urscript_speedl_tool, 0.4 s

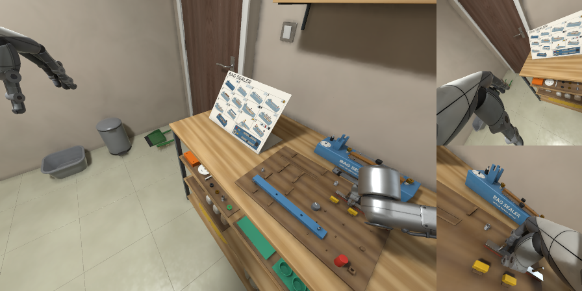R 483 544 340, 3 100 1, 83 -3 56, 9, tips 16 34 135, 25 59 135, 6 60 135, -11 44 69. L -373 155 358, 0 100 0, -6 0 -100, 104, tips 9 10 133, 25 -112 135, 6 -113 135, -11 -113 131. Base. Camera 569, 0 65 76, 100 0 0

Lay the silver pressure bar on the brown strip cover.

speedl(in_tool([-0.002, 0.002, -0.030, 0.00, 0.00, 0.00]), a=5) # right
rq_move(255) # right
set_thumb([0.000, 0.005, -0.003]) # right
set_index([0.001, -0.003, -0.002]) # right
set_middle([-0.001, -0.002, -0.002]) # right
set_ring([0.000, 0.000, -0.007]) # right
speedl(in_tool([0.001, -0.001, 0.000, 0.00, 0.00, 0.00]), a=5) # left
rq_move(0) # left
set_thumb([0.000, 0.000, 0.000]) # left
set_index([0.000, 0.000, 0.000]) # left
set_middle([0.000, 0.000, 0.000]) # left
set_ring([0.000, 0.000, 0.000]) # left
set_base([0.000, 0.000, 0.000])
